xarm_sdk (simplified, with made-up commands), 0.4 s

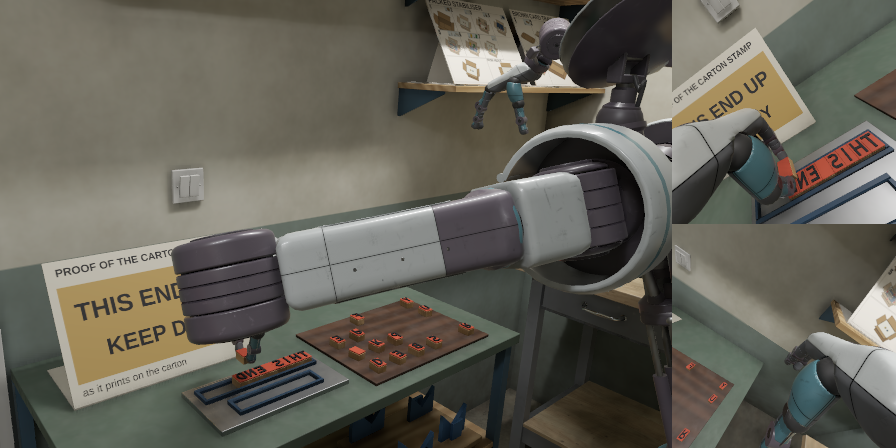R 561 -387 1367, 0 0 -100, 100 0 0, 119, tips 21 -14 152, 30 130 154, 6 130 155. L 643 362 908, 0 0 -100, -100 1 0, 15, tips 22 -33 153, 24 -82 155, 9 -55 79. Base. Camera -314 978 1500, 72 -65 -26, -66 -75 4
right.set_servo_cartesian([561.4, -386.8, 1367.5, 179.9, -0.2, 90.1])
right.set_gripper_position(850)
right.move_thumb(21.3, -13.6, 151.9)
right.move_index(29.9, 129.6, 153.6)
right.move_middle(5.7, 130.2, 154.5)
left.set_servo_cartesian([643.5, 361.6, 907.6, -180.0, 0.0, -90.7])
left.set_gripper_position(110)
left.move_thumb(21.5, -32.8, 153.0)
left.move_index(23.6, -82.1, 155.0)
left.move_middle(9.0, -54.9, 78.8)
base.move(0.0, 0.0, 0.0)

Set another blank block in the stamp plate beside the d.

right.set_servo_cartesian([561.4, -386.7, 1368.3, 179.9, -0.1, 90.1])
left.set_servo_cartesian([634.9, 405.0, 884.1, -180.2, 0.3, -89.0])
left.set_gripper_position(2)
left.move_thumb(22.5, -43.1, 150.9)
left.move_index(24.9, -72.0, 152.7)
left.move_middle(9.0, -54.9, 78.7)
base.move(-0.1, -0.1, 0.0)
